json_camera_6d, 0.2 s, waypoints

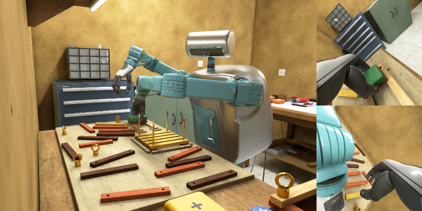R -177 -70 1179, -2 98 17, -67 11 -73, 36, tips 15 21 124, 22 73 126, 4 72 126. L -103 66 1246, -1 99 17, 46 16 -88, 43, tips 15 -18 124, 20 -76 126, 4 -76 125. Base. Camera 338, 1 -98 -18
{"right": {"position": [-0.177, -0.070, 1.179], "rotation": [0.738, 0.130, -0.662, -0.674, 0.115, -0.729], "gripper": 0.036, "thumb": [0.015, 0.021, 0.124], "index": [0.022, 0.073, 0.126], "middle": [0.004, 0.072, 0.126]}, "left": {"position": [-0.103, 0.066, 1.246], "rotation": [0.889, -0.070, 0.452, 0.458, 0.157, -0.875], "gripper": 0.043, "thumb": [0.015, -0.018, 0.124], "index": [0.020, -0.076, 0.126], "middle": [0.004, -0.076, 0.125]}, "base": [0.000, 0.000, 0.000]}

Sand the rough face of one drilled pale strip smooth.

{"right": {"position": [-0.178, -0.070, 1.179], "rotation": [0.738, 0.128, -0.662, -0.674, 0.115, -0.729], "gripper": 0.036, "thumb": [0.015, 0.021, 0.125], "index": [0.022, 0.073, 0.126], "middle": [0.004, 0.072, 0.126]}, "left": {"position": [-0.091, 0.070, 1.242], "rotation": [0.889, -0.067, 0.454, 0.458, 0.159, -0.874], "gripper": 0.028, "thumb": [0.017, -0.043, 0.118], "index": [0.021, -0.060, 0.122], "middle": [0.004, -0.069, 0.123]}, "base": [0.000, 0.000, 0.000]}
